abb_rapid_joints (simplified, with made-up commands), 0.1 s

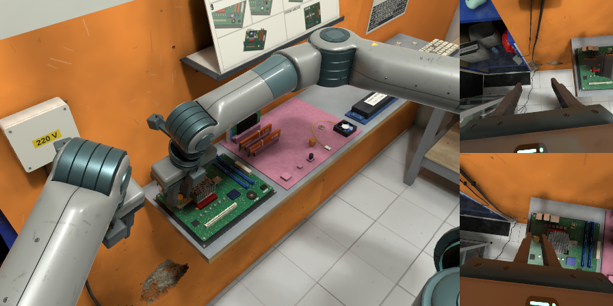R joints 91 -10 -94 78 -108 85 90, 619 204 911, 33 0 -94, 0 -100 0, 25. L joints 90 75 -77 127 -100 87 56, 539 412 1009, 37 2 -93, 8 -100 1, 79. Torso joints 665. Base. Camera 122 486 1533, 56 -50 -66, -68 -73 -2
T_ROB_R: MoveAbsJ [90.6,-10.1,-94.3,78.1,-107.9,85.5,89.6], v10, fine, tool0;
T_ROB_R: g_MoveTo 25.4;
T_ROB_L: MoveAbsJ [90.3,75.2,-77.5,126.7,-100.3,87.4,55.8], v10, fine, tool0;
T_ROB_L: g_MoveTo 78.8;
Set_torso [664.8];
Set_base [0.0,0.0,0.0];

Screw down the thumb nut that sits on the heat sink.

T_ROB_R: MoveAbsJ [90.1,-10.5,-92.9,74.6,-104.5,86.1,85.9], v150, fine, tool0;
T_ROB_R: g_MoveTo 31.4;
